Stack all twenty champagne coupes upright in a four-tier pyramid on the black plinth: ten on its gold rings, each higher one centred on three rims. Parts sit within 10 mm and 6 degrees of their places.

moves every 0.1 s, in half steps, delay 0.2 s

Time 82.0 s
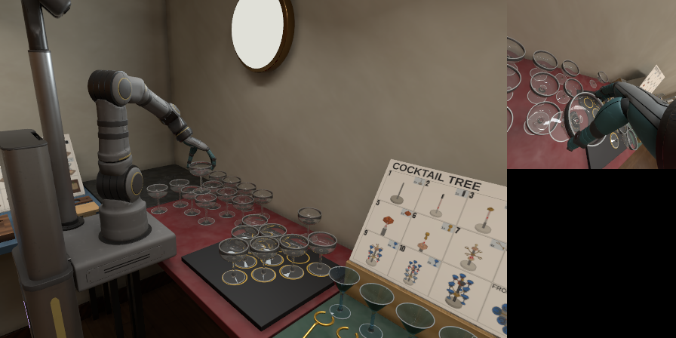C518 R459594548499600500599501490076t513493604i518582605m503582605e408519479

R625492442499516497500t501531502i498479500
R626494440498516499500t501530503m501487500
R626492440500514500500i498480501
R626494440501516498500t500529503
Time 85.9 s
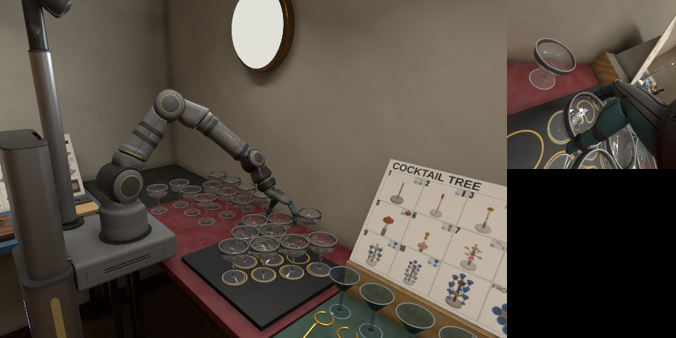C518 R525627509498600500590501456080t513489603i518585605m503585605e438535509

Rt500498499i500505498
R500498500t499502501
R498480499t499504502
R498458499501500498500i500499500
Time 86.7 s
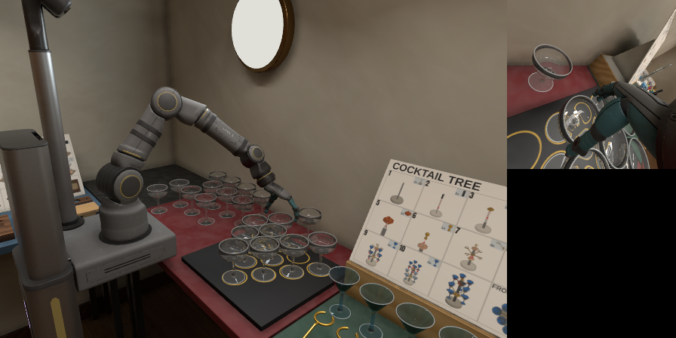C518 R526620510500600500590500456080t512486601i518592602m503593603e435532507

R588496564500466500500
R595504568501460498500
R593512567501466498500
R584518562501474498500
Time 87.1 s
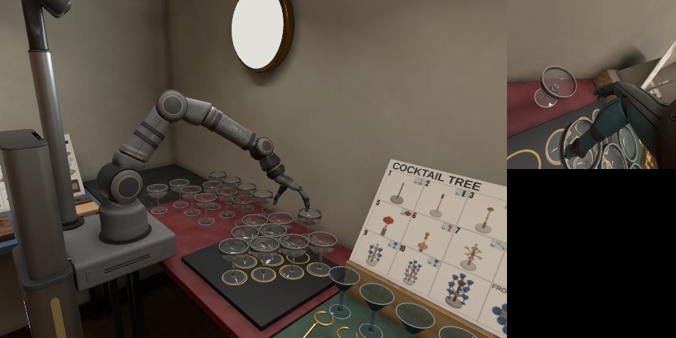C518 R538617518499600500596501470080t513484600i518595601m503595602e445538506

R565524548
R542526531
R522520515
hold
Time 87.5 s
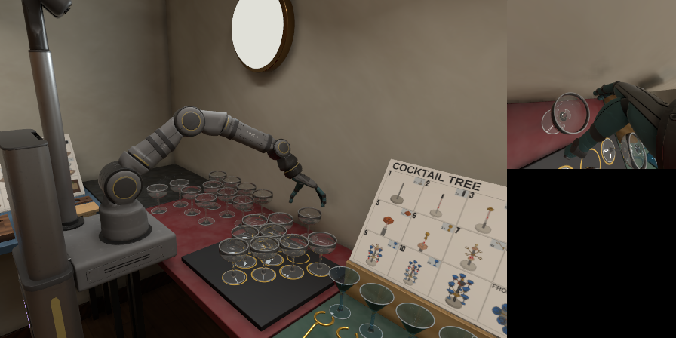C518 R551620528499600499599501484080t513484600i518595601m503595602e455549507

hold
R500500500
hold
R500502500
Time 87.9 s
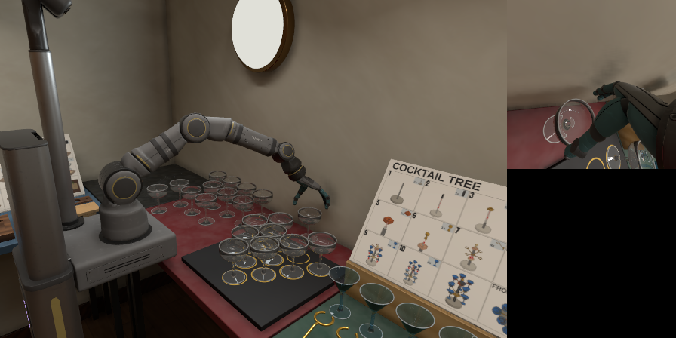C518 R553622529500600500599500484080t513484600i518595601m503595602e456551507

R500516500
R500538500t500502501i500497501m500498501
R500550500t500504501i500495502m500498500
R500548500t500501501i500497502m500499501
R501532498t500506503i500493503m500494502
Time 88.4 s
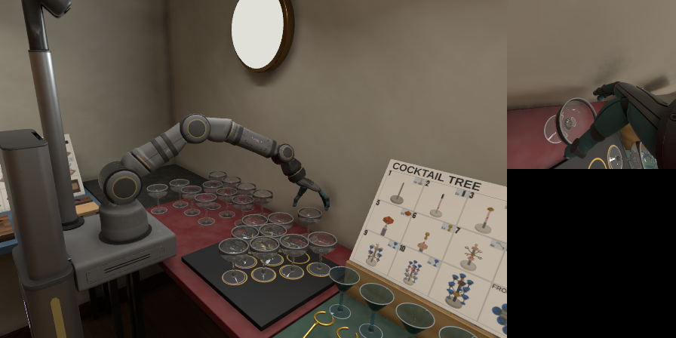C518 R553625530500600500599500484080t513484600i518595601m503595602e456552508

R501514498t500510503i500489502m500489502
Rt500512503i500488502m500488502
Rt500504501i500502500m500493501
R500498500t500499500i500497501m500498501
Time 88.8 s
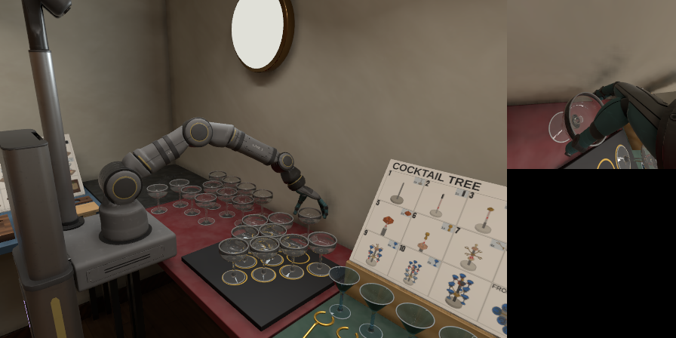C518 R553631530500600500599500484080t513491603i518585605m503587605e457554509

Rt500513502i499485502m500494500
Rt501527503i499472502m500490500
Rt501537502i499472501m500488500
Ri499478500
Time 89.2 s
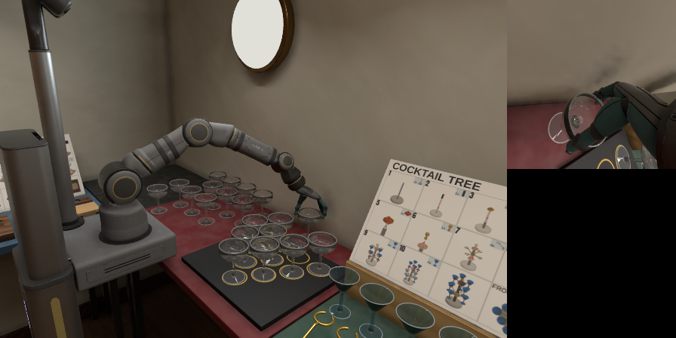C518 R553631530500600500599500484080t513489603i518586605m503583605e457554509

R498496499t501537503i499477499m501485499
R500490500t501535503i499477499m501486499
R501482498t501533503i499478500
R501464498t501533503i499479500m501487499
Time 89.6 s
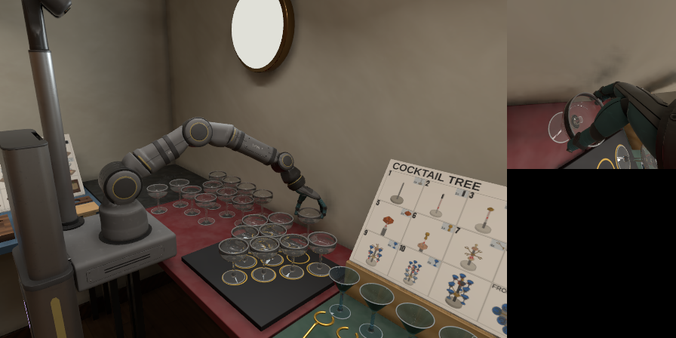C518 R553630530500600500599500484078t512491604i518581605m503582605e457554509

R499446497t502536503i499478500m501486499
R496426486500492500500t502539502i499476499m501485499
R492414470500484500500t502540502i499475499
R489410455500472500500
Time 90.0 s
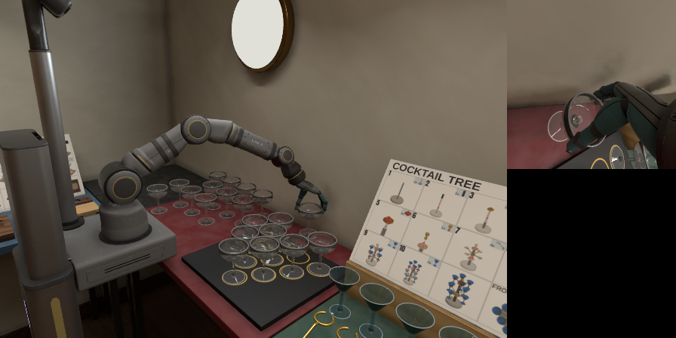C518 R553623529500600500599500485078t513491604i518581605m503582605e456550507

R484410447500464500500
R484414443500458500500
R483418440500456500500
R481426432500454500500
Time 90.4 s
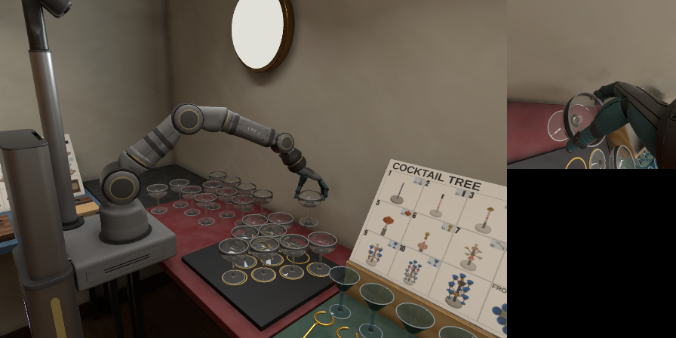C518 R550608521500600500600500504077t513491604i518581605m503582605e451539496

R479436424502454501500
R477458418502456501500
R477480418502458501500
R480516426499460502500
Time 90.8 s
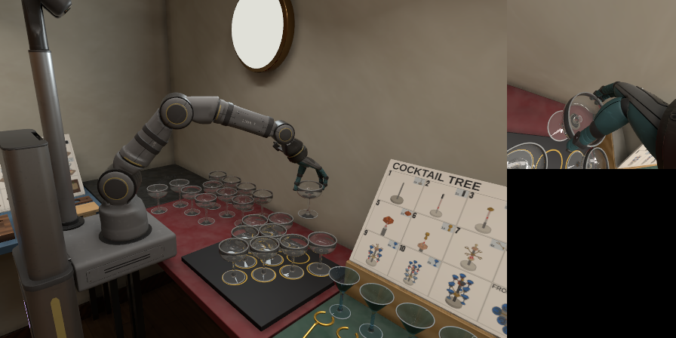C518 R547597508500600500595500531077t513491604i518581605m503582605e448533482

R485542441500462500500
R489570459500460500500
R493586475502458501500
R493594484499464502500
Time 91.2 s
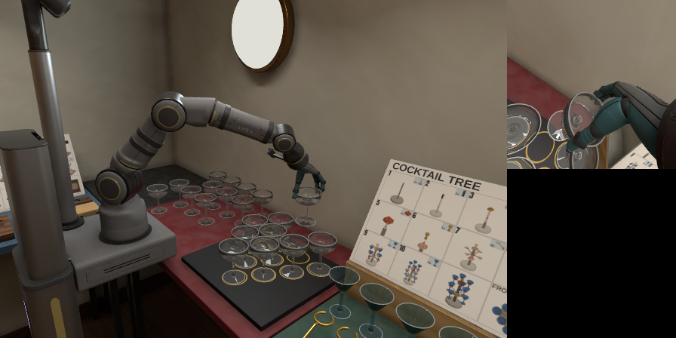C518 R544602498500600500585500552077t513491604i518581605m503582605e448534472

R491594488500472500500
R486578488500484500500
R483558486
R485534489
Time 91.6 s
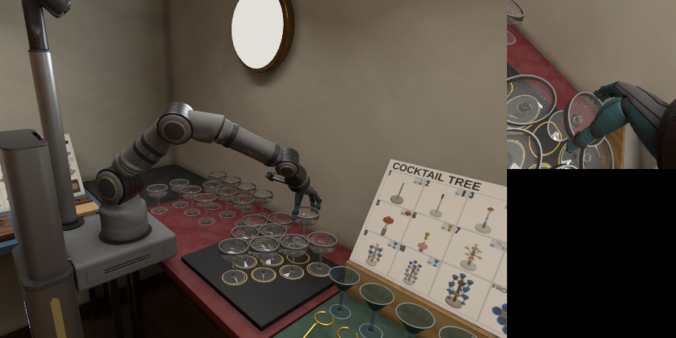C518 R542618495500600500574500567077t513491604i518581605m503582605e453540465

hold
hold
hold
R495508497496500500500
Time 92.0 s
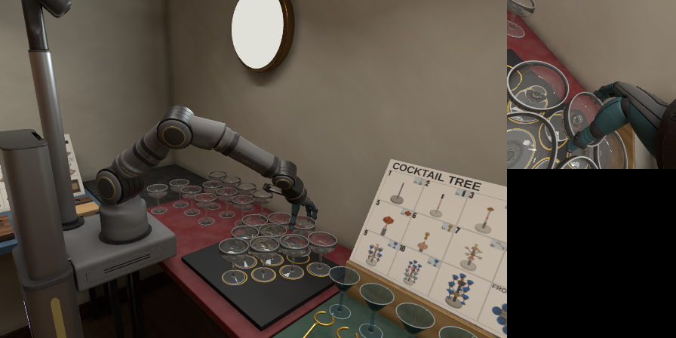C518 R540622494500600500574500568077t513491604i518581605m503582605e453541463

R492518493494500499500
R492524493
R493522496t501530503i499481500m500488499
R497514498t500510502i500494501m500496500
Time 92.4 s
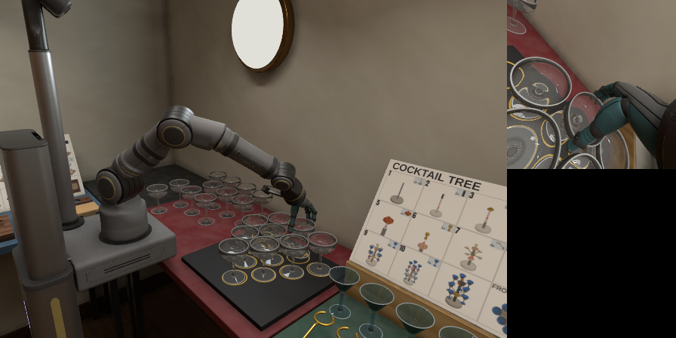C518 R539624493500600498574501568077t513491604i518581605m503582605e453541463

R498508499t500499500i500501500m500501500
Rt500499499i500501500m500501500
Rt500499499i500502500m500502500
Rt500499499i500502500m500502500
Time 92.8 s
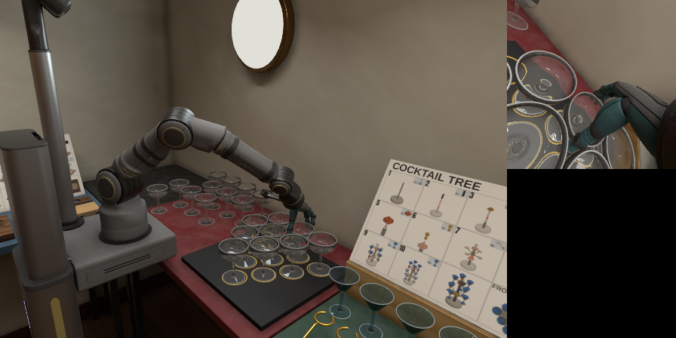C518 R539627492501600498574501568080t513487603i519583605m503583605e454542463

Rt499496498i500506500m500507500
Rt499493496i499511497m500509498
Rt499493495
Rt500497498i499503498
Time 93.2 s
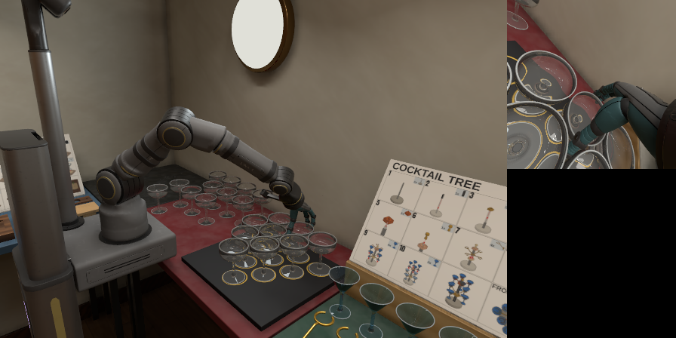C518 R539627492500600497574501568080t513485601i519588604m503587605e454542463

R499498502t500501501
R500480500502500501500t500502501
R499456502504500500500t500501499
R489446515506496501500t500500499
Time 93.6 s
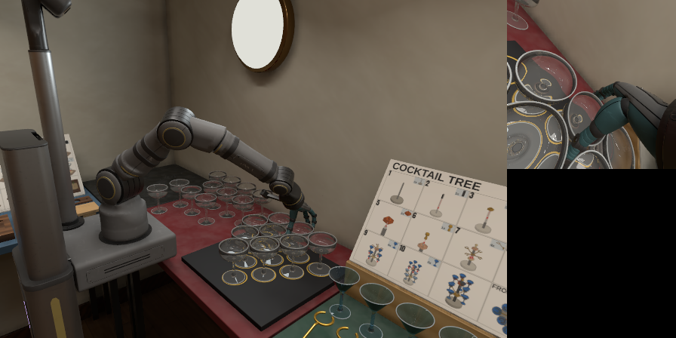C518 R539626492500600498574501568080t512482600i518590604m503593603e454541463

R472452537504494500500t500499499i500505497m501503499
R452468565502486501500t502500501i500505497
R436478588500478500500t502501501i500505497
R426486603499472502500
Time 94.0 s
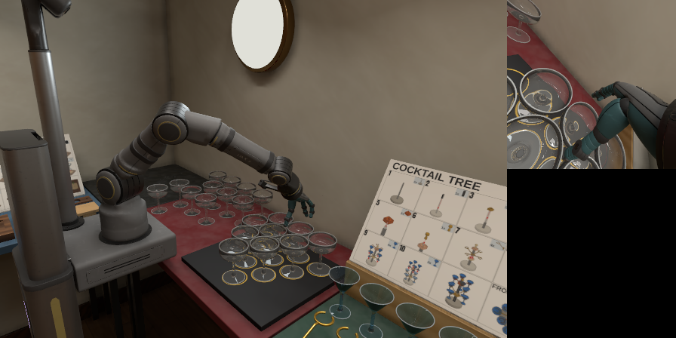C518 R535618497500600500571500570080t513482599i517591603m504595603e449537464

R422490610499468502500
R422494610500468500500t498501500
R422498610500468500500
R421502607502468501500
